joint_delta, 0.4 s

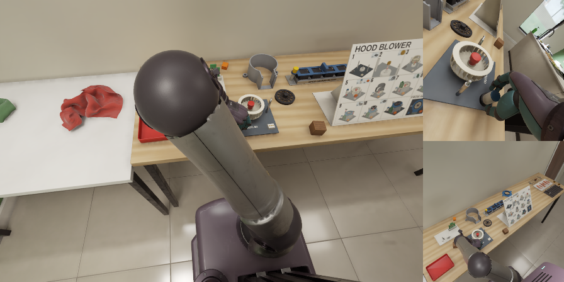R joints -54 35 -47 108 -10 64 119, 427 2 50, -3 -2 -100, -26 -97 2, 36, tips 14 22 124, 24 73 126, 6 73 126, -10 41 66, -22 40 59. Torso joints 656. Base. Camera 9 146 646, 51 -7 -86, -13 -99 0

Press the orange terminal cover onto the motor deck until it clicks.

R488460481476471544474501t500500500i501500500m500500500r500500500l500500500 B500500500
